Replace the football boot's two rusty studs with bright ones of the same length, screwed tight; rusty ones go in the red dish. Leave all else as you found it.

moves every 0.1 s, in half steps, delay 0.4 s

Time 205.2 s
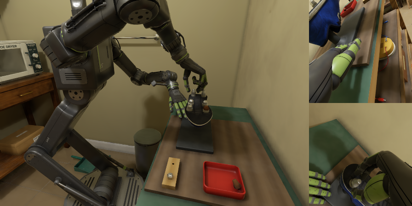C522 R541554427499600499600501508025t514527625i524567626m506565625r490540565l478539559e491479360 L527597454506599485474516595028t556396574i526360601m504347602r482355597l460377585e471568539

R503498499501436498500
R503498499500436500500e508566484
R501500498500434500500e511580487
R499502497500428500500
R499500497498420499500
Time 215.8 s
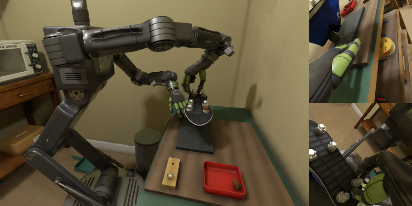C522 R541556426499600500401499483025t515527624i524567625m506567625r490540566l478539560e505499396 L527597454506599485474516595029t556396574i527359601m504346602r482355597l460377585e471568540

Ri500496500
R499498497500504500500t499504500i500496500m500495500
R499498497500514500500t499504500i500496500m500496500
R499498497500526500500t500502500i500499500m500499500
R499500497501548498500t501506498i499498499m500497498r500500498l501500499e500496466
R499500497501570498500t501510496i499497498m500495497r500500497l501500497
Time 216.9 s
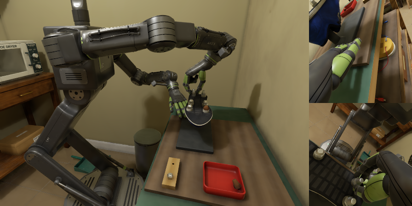C522 R541557427500600499408500538011t514535623i524561625m507561625r490540563l479539557e504499384 L527598454506599485474516595029t556396574i527359600m504346602r482355597l460377585e471568540

R498496499503616499500m500492497l500500498e447462412
R498496499503604499500
R497498501501592498500r500501498l500501498
R497498501501578498500e471422498
R497496501503556499500
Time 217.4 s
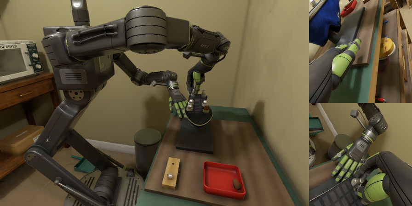C522 R541557426499600499492501600010t513535624i524560625m506560625r490540560l479539554e492494354 L527597454506599485474516595029t556396574i527359600m504347602r482355597l460377585e471568540

R499498502500540500500t505514495r499501498l500501499
R499498502500534500500
R499498502500532500500
R500498500500532500500r500502499l500501499
R498498499500534500500e489436564
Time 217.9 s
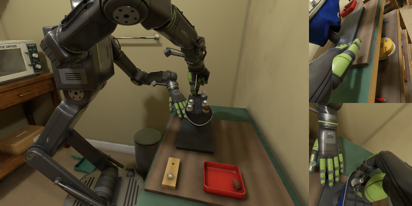C522 R541557426500600500553501584010t513535624i524560625m506560625r490541557l479541552e485477353 L527597454506599485474516595029t556396574i527359600m504347602r482355597l460377585e471568540

R497498501497534501500e491456548
R497498501499536502500e496478528
R497498501500538500500e500490513
R497498501500538500500e505506498 Lm500526520
R499498502500538500500e509520486
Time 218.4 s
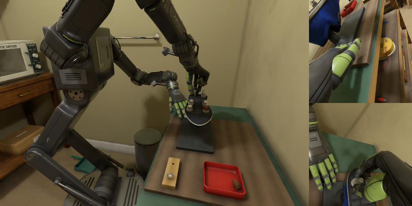C522 R541557426500600499577501564010t514535624i524560625m506560625r490543556l478542551e483462366 L527598454506599484474517595029t556396574i527359600m504347602r482355597l460377585e471568540

R499498502500538500500e512524485 Li500500499
R500498500500544500500
R499498502499572502500 Li500500499
R501498503500600500500e529504566 Li500496495
R501500503500616500500e544534561 Lm501525520
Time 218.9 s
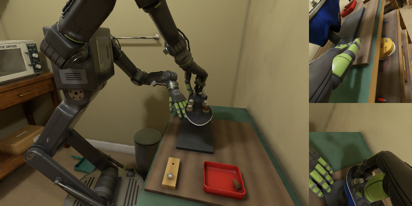C522 R541557426500600499594500534010t514535624i524560625m506560625r490543556l478542551e484464366 L527597454506599484474517595028t556396574i527359601m504347602r482355597l460377585e471568540

R502500501502618501500t506514495e556572544
R502498501502618501500e558590540
R501500498499618502500 Lm501525520
R501500498499618502500
R502498501499618502500e517532575
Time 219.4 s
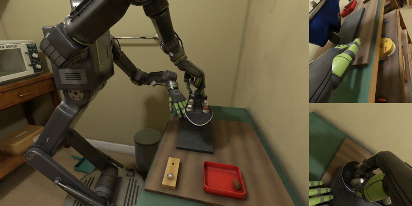C522 R541556427501600499585499448010t514535624i524560625m506560625r490543556l478542551e494471378 L527597454506599485474516595028t556396574i526360601m504347602r482355597l460377585e471568539

R503500499501618503500
R501498498502612501500
R501498498502588501500
R501500498502558501500e509536512 Lm501525521
R499500497502528501500
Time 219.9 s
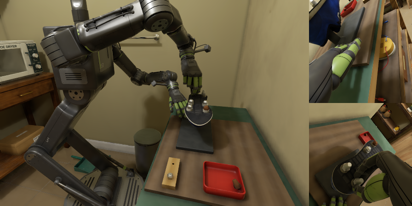C522 R541556427500600499492499400010t515534624i524560625m506559625r490543556l478542551e502485395 L527597454506599485474516595028t556396574i526360601m504347602r482355597l460377585e471568539

R499498497502510501500
hold
hold
R499498497500498500500t502507498i499497499m500496498 Lm500525521
R501498498500492500500t499500500i500499500m500499500
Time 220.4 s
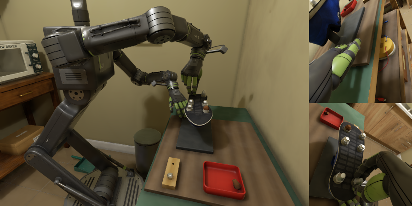C522 R541556427499600499448499415011t515535624i524560625m506560625r490543556l478542551e503492398 L527598454506599485474516595029t556396574i526360601m505346602r482355597l460377585e471568540

R501496498500474500500t500498500i500502500m500502500e496480500
R499492497502454501500t500496500i500504500m500505500
R499490497502424501500t501495500i500504500m500505500e489456477
R499488497500400500500m500504500e484446462
R497492497500390500500t500497500i500502500r500498504l500498503e485460443 Lm500525520
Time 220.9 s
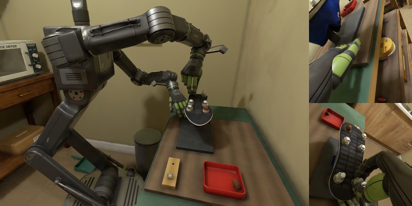C522 R541556427499600499456499410013t515533624i524561625m506561625r490543556l478542551e503491398 L527598454506599485474516595029t556396574i526360601m505346602r482355597l460377585e471568540

R497496497500388500500r500499504l500499503
R499500497500388500500t500498500i500501500m500501500r500498507l501498506
R498498499500388500500r500500504l501499503e475480416 Lm500525520
R496498499501388503500i500501500r500500504 Lm500525520
R497498497499388502500r500500502l500500502e466500402
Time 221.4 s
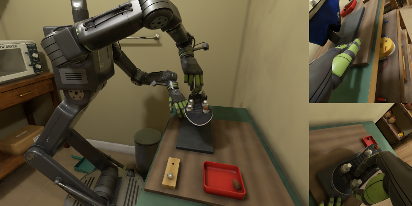C522 R541555427500600499543499410023t515528624i524566625m506566625r490542559l478541553e499480386 L527598454506599485474516595029t556396574i526360601m504346602r482355597l460377585e471568539

R497500497500388500500r500500502
R497500497502390501500r500500502e461518409
R501498498502404501500l500500502
R503498499503420499500r500499501
R503500499502428501500r500499501 Lm501524520
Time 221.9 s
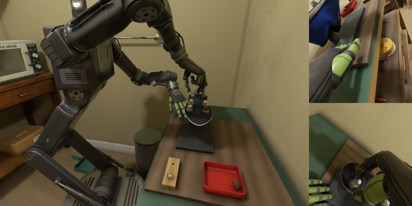C522 R541554427499600498600501494024t515527624i524567625m506565625r490541564l478540557e491479361 L527597454506599484474516595028t556396574i526359601m504347602r482355597l460377585e471568540

R503500499500432500500l501499501
R503498499501436498500
R501500498500436500500e507566481
R500500500500430500500e514594486
R501506498500422500500e522606504
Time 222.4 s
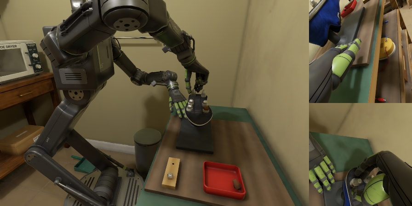C522 R541554426499600499575501566025t515527624i524567625m506567625r490540566l478539559e485484348 L527597454506599485474516595028t556396574i526359601m504347602r482355597l460377585e471568540

R501508498500416500500e529604526 Le510500491
R498508499500424500500e527572536
R500506500501442498500e525534537
R499502502501466498500 Lm500525520
R498500499500486500500
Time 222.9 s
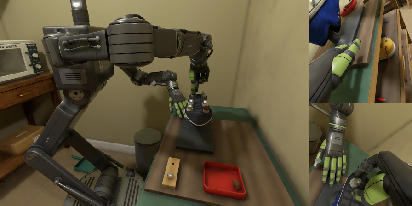C522 R541555426499600499524501597025t515527624i524567625m506567625r490540566l479539560e488502346 L527598454506599485474516595029t556396574i526359601m504346602r482355597l460377585e471568540

R499498497
hold
hold
hold
hold
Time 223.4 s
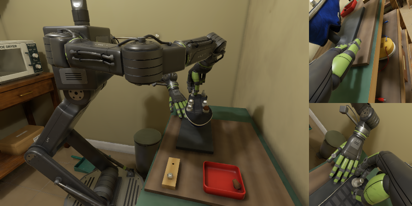C522 R541557426499600500486500599025t515527624i524567625m506567625r490540566l479539560e493513353 L527597454506599485474516595028t556396574i526359601m504347602r482355597l460377585e471568539

R499500502
hold
R500500500
hold
Lm500524519
Rt500503500i500496500m500495500
R498498499500502500500
Ri500496500m500495500
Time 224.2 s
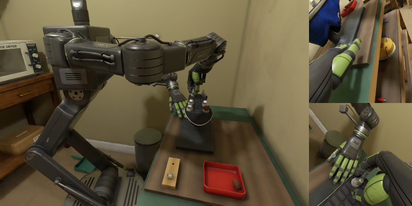C522 R541557426499600500487500599025t515527624i524567625m506567625r490540566l479539560e493513353 L527597454506599484474516595028t556396574i526359600m505347602r482355597l460377585e471568539

R500498500498504499500t500503500i500496500m500495500
R500498500498506499500i500496500
R497498501501514498500t500503501
R498498499501530498500t500503500i500499500m500500499
R499500497500554500500t500499500m500499499 Lm500524520
R499500497500570500500t500505498i499497499m500495498r500500499l500500499
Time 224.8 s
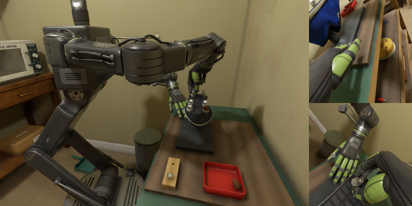C522 R541557426499600499489501599016t515530624i524562625m506561626r490540566l479539560e493512353 L527597454506599485474516595029t556396574i526359600m504347602r482355597l460377585e471568539

R498498499500576500500t501511496i499494498m499492497r500500497l500500497e476470468
R498498499502578501500t501515495i498492497m499490496l501500497
R498498499500578500500r500500497 Lm500524520
R498498499500580500500m500490496r500500497l501501497
R500498500501570498500
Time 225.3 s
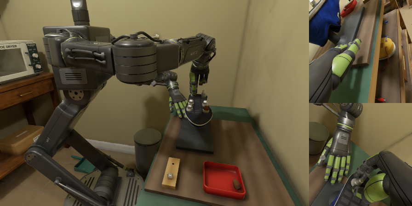C522 R541557426500600499533501594012t515533624i524560625m507560625r490540566l479539559e488509345 L527598454506599485474516595029t556396574i526359600m504346601r482355597l460377585e471568539

R500498500501540498500r500500497
Rr500500497l500500498 Lm500524521
hold
Rr500501497l500500498 Lm500525521
Lm500524520
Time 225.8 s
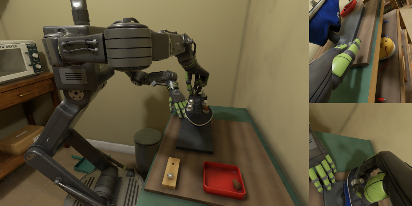C522 R541557427500600499585500553010t515534623i523558625m507559625r490540561l479540555e487504345 L527598454506599485474516595029t556396574i526359600m504346601r482355597l460377585e471568539

Li500500499m500523520
Ri499494498r499501499l500501499
R498498499 Li500500499
Li501496495m500524520
Rr500501499l500501499
hold
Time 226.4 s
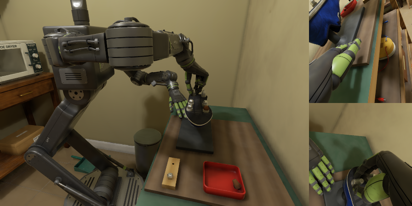C522 R541557427500600499586500551010t515534623i523558625m507559625r490541557l479540552e487504345 L527597454506599485474516595028t556396574i526360601m504346602r482355597l460377585e471568539

Rt501512496m499491496 Lm500524519
Rt501505498i500498499m500496498 Lm500523519
R497496503499496502500t500499500i500501500m500501500r500499501l500499501
R497494503500480500500t500497500i500503500m500503500 Lm500524519
R495492502500460500500t500496500i500504500m500504500
R497492497500444500500t500496500i500505500m500504500
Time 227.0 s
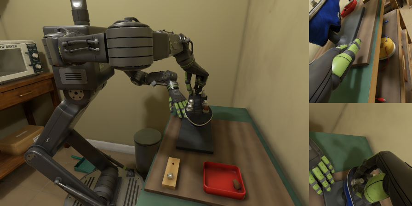C522 R541557427500600499586500551010t515534623i524558625m506559625r490542556l478541551e487504345 L527597454506599484474516595028t556396574i527360601m504347602r482355597l460377585e470568539

R500492496500432500500t500498500i500503500
R501492498500424500500t500498501i500503501m500503500r500500503l501499502
R501494498500418500500r500499504l501498503
R499498497500414500500t500498501i500502501l501499505
R499500497500408500500i500501500r500500505
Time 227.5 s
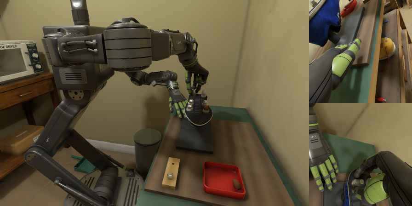C522 R540555427500600499564501577019t515529623i524563625m507564626r490541557l478541552e486505343 L527597454506599485474516595028t556396574i527360601m504347602r482355597l460377585e471568539

R501500498500398500500r500500504l501500503
R501500498500388500500r500501503l500500502
R500500500500384500500r500500502l500500502e552496609
R502500501498382499500r500500502
R503502499498382499500e535474624 Li500497496m500524520
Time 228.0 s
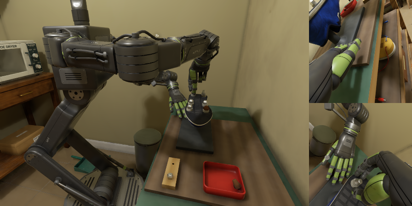C522 R541555426500600499488501599024t515527624i524566626m507567626r490540563l479539557e494512355 L527597454506599485474516595028t556396574i527360601m504347602r482355597l460377585e471568539

R500506500498388499500e522454615 Le512498491
R502506501498404499500e507438596
R503504497498422499500e501442579 Lm500524520
R502502494498452499500
hold
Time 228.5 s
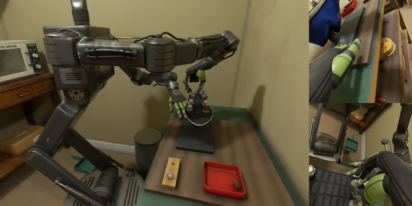C522 R541555426499600501406499535025t515527625i524566625m507567626r490540566l479539559e505507385 L527598454506599485474516595028t556396574i526360601m505347602r482355597l460377585e471568539

Lm500524521
hold
Rt500504500i500496500m500496500 Lm500525521
Rt500506500i500495500m500494500 Lm500524521
R499498497501502498500i500495500
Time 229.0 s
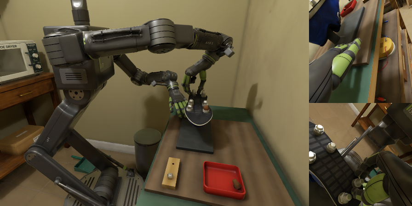C522 R541556426499600500401499488025t515527625i524566625m507567626r490540566l479539559e505500395 L527598454506599485474516595029t556396574i526359601m504346601r482355597l460377585e471568539

Rt500505500i500495500m500494500 Lm500524520
R499498497500502500500t500502499i500499500m500497499e500494504 Lm500525521
R499500497500510500500t501512496i499495498m499493497r500500498l500500499
R501500498500522500500t502519493i498493497m499491495r500500497l501500497 Lm500525520
R499498497500534500500t502520493i498492497m499490495
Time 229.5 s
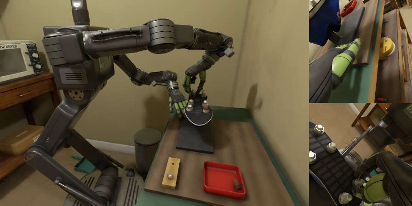C522 R541556426499600500401499489015t515532625i524561625m507562626r490540566l479539559e505500394 L527598454506599485474516595029t556396574i526359601m504346601r482355597l460377585e471568540

R496498499500548500500t503522492i499492497m499488495r500500497
R496498499501572498500t503522492i499492497m499487494r500500497l501501498e493490433
R496500500501598498500m499486494l501501498 Lm500524519
R496498500501612498500r500500497l500500498
R497498501503614499500t503524490i498492497m500484493l500500498
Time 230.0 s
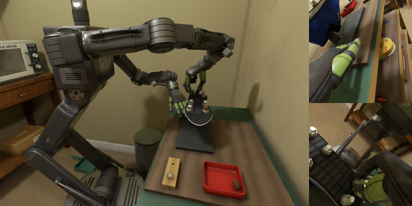C522 R541557426499600499400499509009t515535624i523557624m506561625r490540563l479539557e505500389 L527597454506599484474516595028t556396574i526359601m504347602r482355597l460377585e471568539

R501500503503614499500t502526488m500482492r500500497l500500498
R501500503501614498500t503528486i499495498m499480490l500501498e449470407 Lm501523519
R503500503501608498500t503527487i500497499m498480490r500501498
R505500504501602498500t504526488m498482492l500501499e457436461
R506502502500588500500t504524489i500501501l500501499 Lm502523519
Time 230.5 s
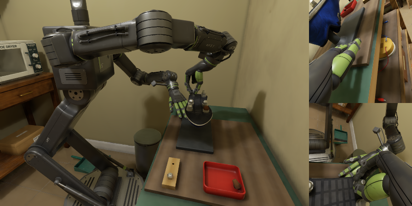C522 R540556426500600499441500580005t516537624i522552622m506562625r490540560l479540554e499497366 L527597454506599485474516595028t556396574i526359601m504347602r482355597l460377585e471568540

R506502502498566499500t505522491i501505503m497483493r499501499e480442503
R508502503499544497500t507518493i501507503m498484493l500501499
R508502501499520497500t508516495i502509504m498485494r499501499e497484508
Rt508513496i502511504m498486494r500501499 Lm502523519
Rt509511497i502513505r500502499
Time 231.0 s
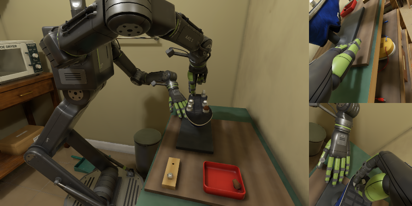C522 R539556427499600500538500593003t511538623i522548621m507563626r491541557l479541551e486481351 L527597454506599485474516595028t556396574i526359601m503347602r482355597l460377585e471568539

Rt509510498i501508503m498488495 Lm503523519
Rt504506499i500499500m499494498r500501500
Rt498502499i499494498m501500500r500499500
Rt496500499i499496498m501504501 Lm501523519
R503500499t497498499i499499498m501506500r500499500
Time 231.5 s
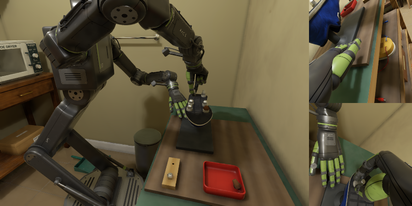C522 R540556427500600501550500587010t512535624i524558626m507563626r490543556l478542551e485480351 L527597454506599485474516595029t556396574i526359600m504347602r482355597l460377585e471568539

R506498496t500493499i500506499m500509499r500499502l500499501
Rt503492500i500509500m499504499r500499504l500498504
Rt504494500i500510500m499500499r500497505l501498506 Lm500523519
Rt503498501i500506501r500499506l500500504
R498500499i500502501l500500502
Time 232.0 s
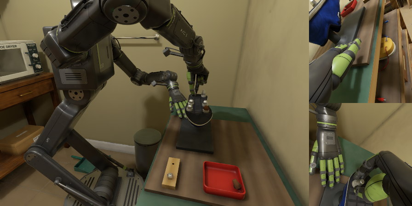C522 R540556427500600500550500587013t511533624i523557625m507565627r490542556l478542551e486479352 L527597454506599485474516595029t556396574i526359600m505347602r482355597l460377585e471568539

R498496499r500500503l501499504
R498486499r500500502
R499474497500506500500t501500500r500500502
R500466489500518500500r500500502l500500501e484476496
R501468481500534500500e477460500
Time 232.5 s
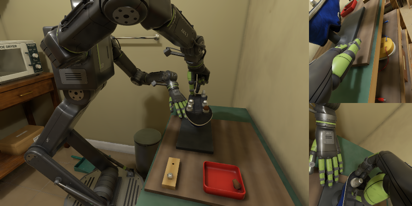C522 R541556426500600499550500587027t514526625i523568625m506568625r490540563l478540556e485480351 L527597454506599485474516595029t556396574i526359600m505347602r482355597l460377585e471568539

R501480473500552500500
R501490468500562500500
R500492466499564502500e470414557 Lm500522520
R500496466499562502500e480450537
R502498467500562500500e492488505
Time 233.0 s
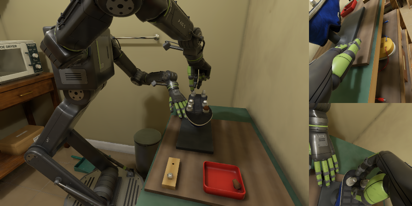C522 R541550423500600499566500575026t515526625i523567625m506568625r490540566l479539560e480470352 L527597454506599485474516595029t556396574i526359600m505347602r482355597l460377585e471568540

R503500463500566500500e502516482 Lm500524521
R505498453500582500500e514536469 Lm501526521
R506498444501598498500e526552471 Li500500499
R504498442501604498500e535560481
R502500441500604500500e536548500 Li500500499m501522518
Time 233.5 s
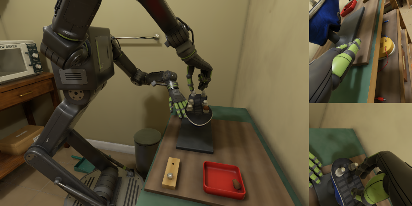C522 R541549415500600499595501532026t515526625i523567625m506568625r490540566l479539560e476458359 L527598454506599485474516595029t556396574i526359600m504345601r482355597l460377585e471568540

R502500443499604502500 Li501496495m501523518
R503500446499604502500
R502498448500598500500 Lm500523519
R500498453500586500500e521508531 Li500496495
R500500466501564503500e515506523
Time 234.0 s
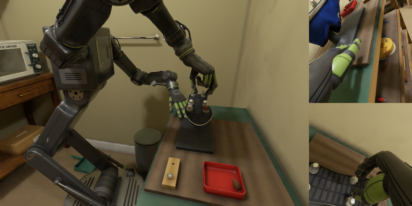C522 R543548398500600499579499439026t515526625i523567625m506568625r490540566l479539560e484471356 L527597454506599485474516595027t556396574i526362603m504347602r482355597l460377585e471568540

R501500481501540503500e512506515
R499500491500518500500
R499500497
hold
hold
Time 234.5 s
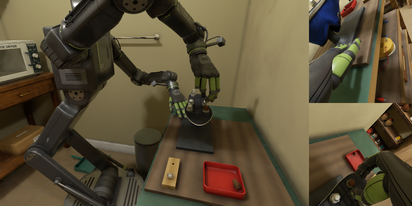C522 R543548387499600500514500401026t515526625i523567625m506568625r490540566l479539560e489473362 L527598454506599485474516595029t556396574i526359601m504346601r482355597l460377585e471568539

R496510499
R494522498
R494530498
R496532499 Lm500524520
R497526501
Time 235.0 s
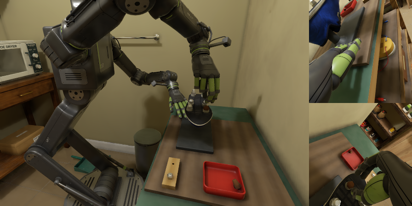C522 R543549386500600499509499400026t515526625i523567625m506568625r490540566l479539560e489474362 L527598454506599485474516595029t556396574i526359600m504346601r482355597l460377585e471568539

R499518502
R500508500 Lm501524521
hold
hold
Lm500524520
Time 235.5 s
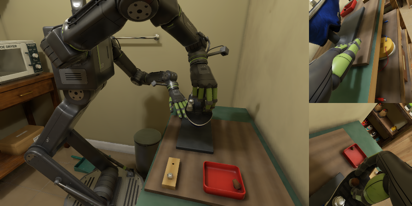C522 R542556386500600499509499400026t515526625i523567625m506568625r490540566l479539560e491478362 L527598454506599485474516595029t556396574i526359600m504346601r482355597l460377585e471568539

Rt500507500i500494500m500494500 Lm500524520
R498498499500498500500t500505499i500498500m500498500
Rt502520494i499491498m499491497r500501498l500500498 Lm500523520
R500498500500498500500t500505500i500495500m500495500r500501500l501500500 Lm500523519
R500498500500496500500t500497501i501498501l501500500
R499498497500486500500i500501500m501498502r500500501l500500501 Lm500524520
